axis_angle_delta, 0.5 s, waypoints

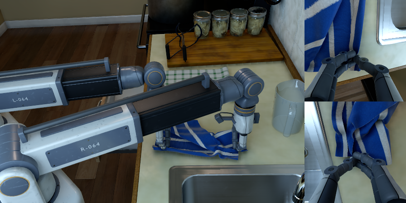R 629 -406 935, 0 0 -100, 71 71 -1, 0, tips 0 -4 146, 12 3 147, -12 3 147. L 462 -230 940, -11 -21 -97, -78 -58 22, 0, tips 0 4 143, 12 -7 146, -12 -6 145. Camera -27 -782 1693, 50 61 -61, 73 -67 -7

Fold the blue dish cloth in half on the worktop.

right position: 1.0 1.0 1.9; thumb: 0.0 1.0 -0.4; index: 0.0 -0.8 -0.3; middle: 0.0 -0.8 -0.3
left position: 0.1 0.0 -0.1; rotation: -0.61 0.79 0.00 7.0; thumb: 0.0 -0.8 -0.4; index: 0.0 0.9 -0.4; middle: 0.0 0.6 -0.2
